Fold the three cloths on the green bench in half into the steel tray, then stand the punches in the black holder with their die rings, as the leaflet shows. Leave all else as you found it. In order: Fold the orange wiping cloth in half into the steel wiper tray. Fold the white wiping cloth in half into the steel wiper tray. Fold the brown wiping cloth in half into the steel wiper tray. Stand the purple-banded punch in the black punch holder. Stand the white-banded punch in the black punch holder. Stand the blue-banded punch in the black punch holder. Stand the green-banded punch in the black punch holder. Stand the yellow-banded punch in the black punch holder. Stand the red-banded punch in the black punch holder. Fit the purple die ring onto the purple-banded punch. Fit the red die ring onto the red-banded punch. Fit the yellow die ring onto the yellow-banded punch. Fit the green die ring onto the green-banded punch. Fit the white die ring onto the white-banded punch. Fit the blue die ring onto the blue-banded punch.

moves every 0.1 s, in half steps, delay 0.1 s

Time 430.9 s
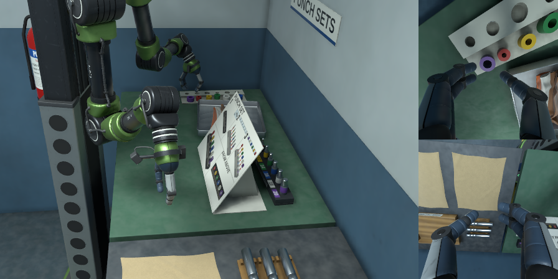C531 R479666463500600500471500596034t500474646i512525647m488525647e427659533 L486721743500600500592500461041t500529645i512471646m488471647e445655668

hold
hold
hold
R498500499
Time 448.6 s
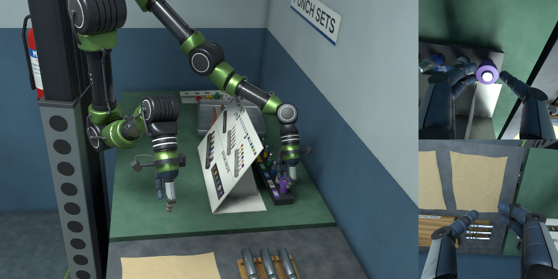C531 R479670462500600500471500596034t500474646i512525647m488525647e427663533 L576718552500600500521500402039t500529645i512473646m488472647e502629607

L496490504
L496484504
L496476503
L497470501
L497468501
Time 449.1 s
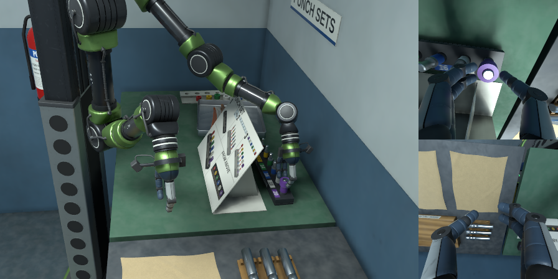C531 R479670462500600500471500596034t500474646i512525647m488525647e427663533 L576716552500600500521500402039t500529645i512473646m488472647e500631608

L496468503
L498468504
L496474503
L498482504
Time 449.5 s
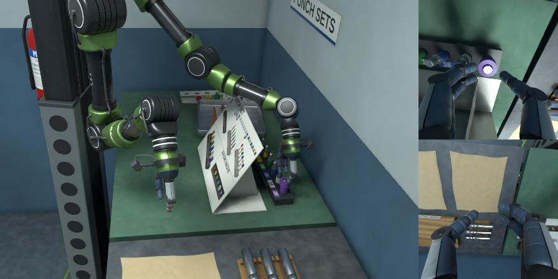C531 R479670462500600500471500596034t500474646i512525647m488525647e427663533 L576711552500600500521500402039t500529645i512473646m488472647e498633609

hold
hold
hold
hold
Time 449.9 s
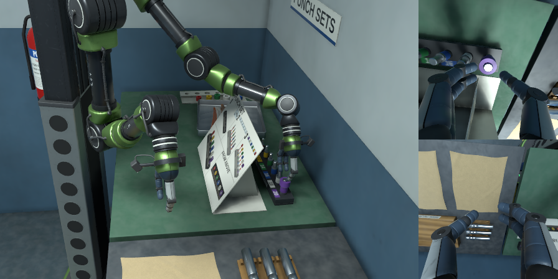C531 R479670462500600500471500596034t500474646i512525647m488525647e427663533 L576709552500600500521500402039t500529645i512473646m488472647e497634609

L495494518t500497500i500503500m500504500
L494488535t500496500i500504500m500505500
L494486553499498497500t500500501i500499500m500501500
L493486559t500496500i500502500m500503500
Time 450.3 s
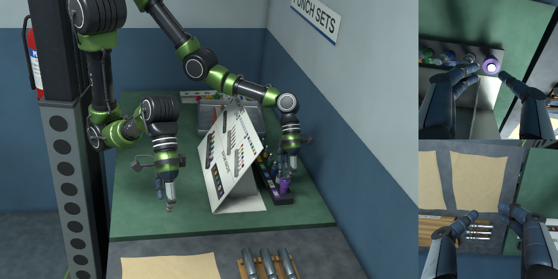C531 R479670462500600500471500596034t500474646i512525647m488525647e427663533 L575709555500600500521500402033t500526645i512475646m488476646e496636611

L494486566t500498500m500501500
L493486568500498500500t500496499i500503500m500503500
L492490574t500499500m500501500
L492492579502502501500
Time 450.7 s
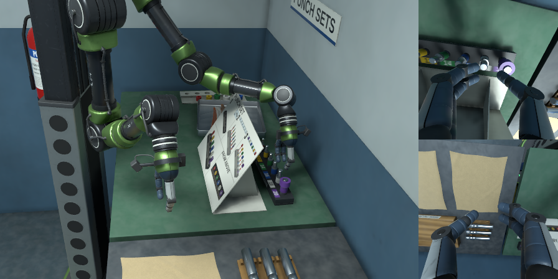C531 R479670463500600500471500596034t500474646i512525647m488525647e427663533 L575706566501600499522499403029t500523645i512477646m488477646e492642617

L492494583t500501500m500499500
L491494585500504500500t500501500
L490496591500504500500
L491494594500504500500
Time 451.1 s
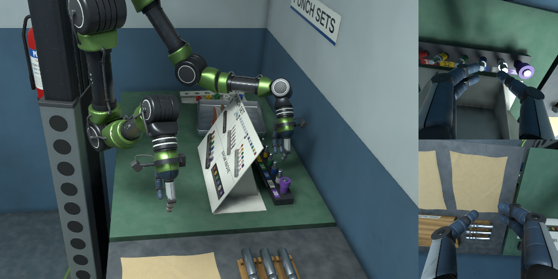C531 R479670462500600500471500596034t500474646i512525647m488525647e427663533 L574706579501600500521499402030t500524645i512477646m488477647e488646623

L491496598500506500500
L490496600
L490496605500506500500
L489496606
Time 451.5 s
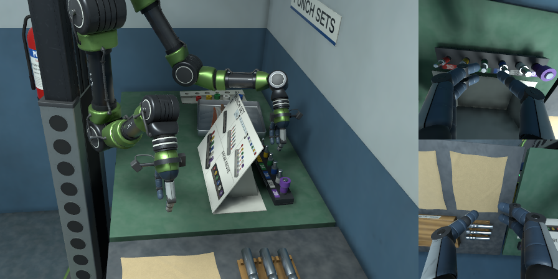C531 R479670463500600500471500596034t500474646i512525647m488525647e427663533 L572705594501600499518499402030t500524645i512477646m488477647e484650630

L488496608502506501500
L487496610
L486496614502506501500
L484496613500506500500
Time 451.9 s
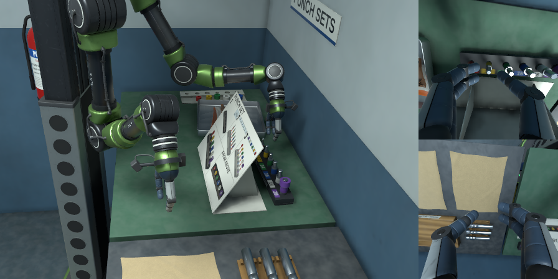C531 R479670463500600500471500596034t500474646i512525647m488525647e427663533 L571705612501600500515500401030t500524645i512477646m488477647e482652637

L481496614500506500500
L477498612500506500500
L475498613500506500500
L471498611
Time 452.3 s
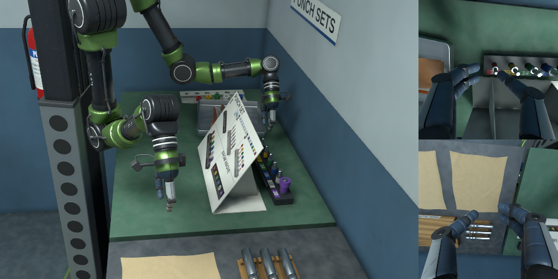C531 R479670463500600500471500596034t500474646i512525647m488525647e427663533 L568704630501600499512499401030t500524645i512477646m488477647e479654643

L465498610502498501500
L461498608502490501500
L455500607501480503500
L452500608502472501500
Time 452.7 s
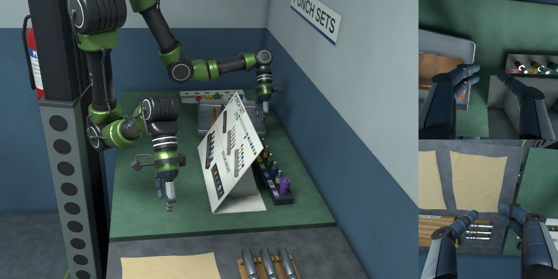C531 R479670463500600500471500596034t500474646i512525647m488525647e427663533 L563704648501600499514499401030t500524645i512477646m488477647e476655648

L444502606502468501500
L443502605500466500500
L436502605500466500500
L435504604500464500500
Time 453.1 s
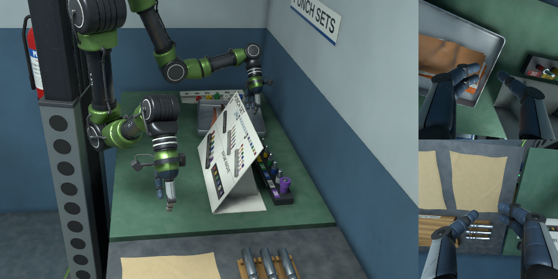C531 R479670463500600500471500596034t500474646i512525647m488525647e427663533 L554705665501600499531499405030t500524645i512477646m488477647e468657652

L433504603502464501500
L432506600502464501500
L431504597502466501500
L430506595500466500500
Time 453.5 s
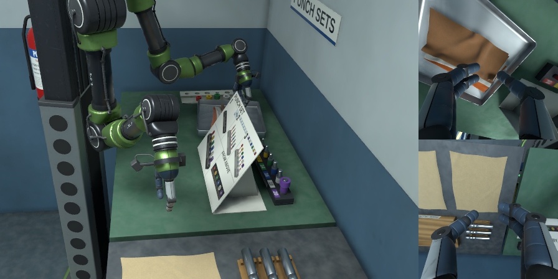C531 R479670463500600500471500596034t500474646i512525647m488525647e427663533 L544706682501600500549499413030t500524645i512477646m488477647e461659655

L430506595500466500500
L429508592502466501500
L429508588502468501500
L430510586502468501500
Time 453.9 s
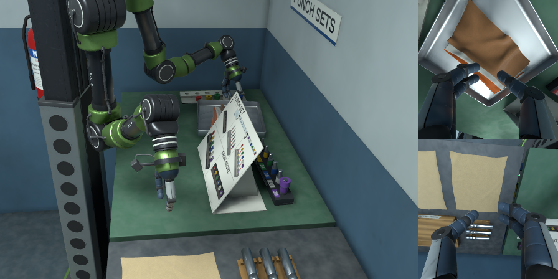C531 R479670463500600500471500596034t500474646i512525647m488525647e427663533 L533707697501600500565499424030t500524645i512477646m488477647e455661656

L429512583502468501500
L428514580502468501500
L429516579500468500500
L431518575500470500500
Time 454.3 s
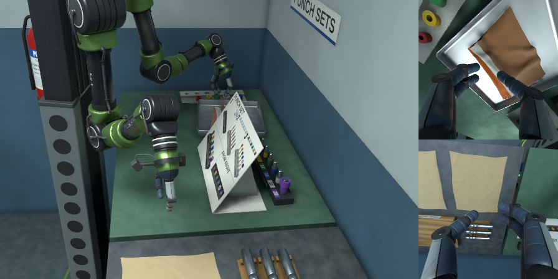C531 R479670463500600500471500596034t500474646i512525647m488525647e427663533 L521709711501600500577499437030t500524645i512477646m488477647e451661657

L435518572500472500500
L437518571502472501500
L441518569502472501500
L444520566502474501500
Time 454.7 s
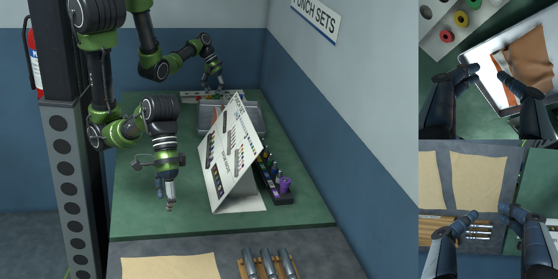C531 R479670463500600500471500596034t500474646i512525647m488525647e427663533 L511712723501600500587499450030t500524645i512477646m488477647e449661659

L447522565502474501500
L450522564502476501500
L454524564502478501500
L458526562500478500500
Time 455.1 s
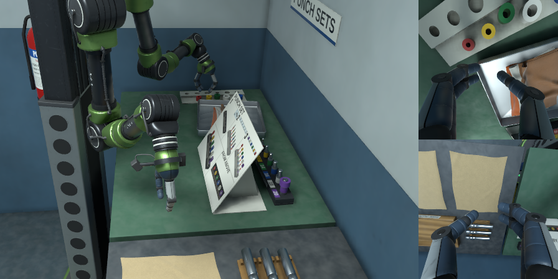C531 R479670463500600500471500596034t500474646i512525647m488525647e427663533 L503716734501600500593500463030t500524645i512477646m488477647e448661662

L461528554500480500500
L467530548500482500500
L477534538502486501500
L486536529502488501500
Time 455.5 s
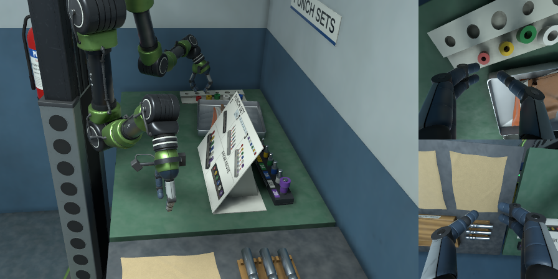C531 R479670463500600500471500596034t500474646i512525647m488525647e427663533 L497721743501600500596499474030t500524645i512477646m488477647e448659667

L491526518
hold
hold
hold
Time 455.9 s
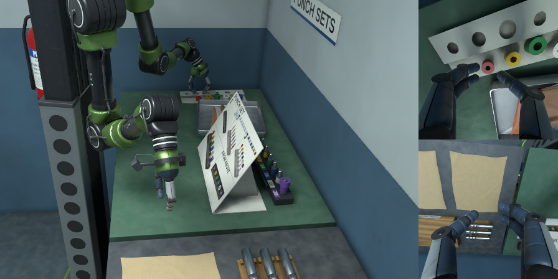C531 R479670463500600500471500596034t500474646i512525647m488525647e427663533 L496725746500600500597500478030t500524645i512477646m488477647e448659670

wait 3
L499498497
L500500496
hold
hold
L499498497
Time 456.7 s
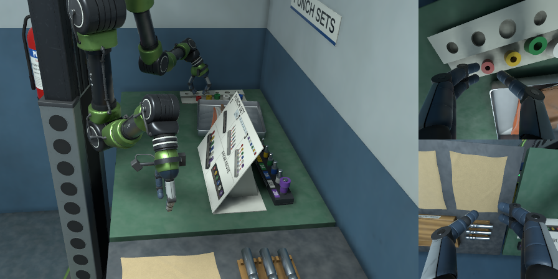C531 R479670463500600500471500596034t500474646i512525647m488525647e427663533 L496725745500600501597500478030t500524645i512477646m488477647e448659669

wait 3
L498502499
L498506499
L498510499
L498512499
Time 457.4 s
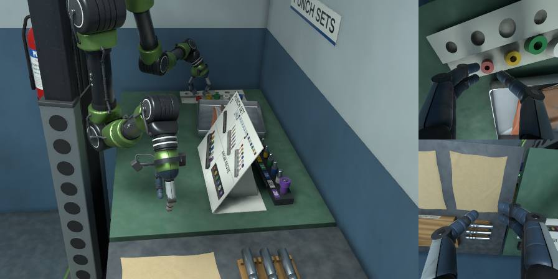C531 R479670463500600500471500596034t500474646i512525647m488525647e427663533 L496726745500600500597500478030t500524645i512477646m488477647e448659669

L498514499
L498514499
L498514499
L498514499
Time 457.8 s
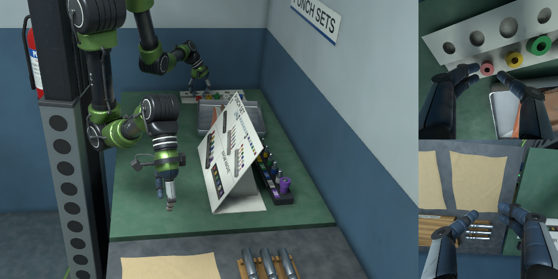C531 R479670463500600500471500596034t500474646i512525647m488525647e427663533 L496728745500600500597500478030t500524645i512477646m488477647e448659670

L498514499498500499500
L498514499
L497512501
L497512501
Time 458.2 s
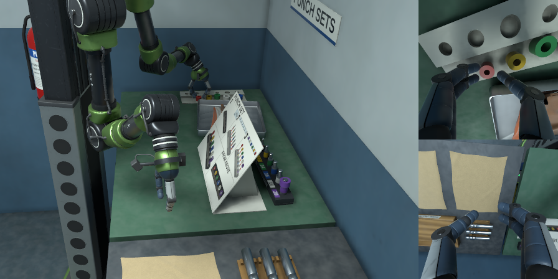C531 R479670463500600500471500596034t500474646i512525647m488525647e427663533 L496731745500600500597500477030t500524645i512477646m488477647e448658670

hold
L498504499
hold
hold
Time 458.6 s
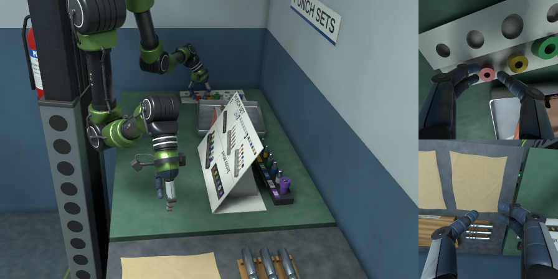C531 R479670463500600500471500596034t500474646i512525647m488525647e427663533 L496732745500600500597500478030t500524645i512477646m488477647e448658671

hold
Lt500496500i500504500m500505500
hold
Lt500496500m500505500
Lt500496500i500504500m500505500
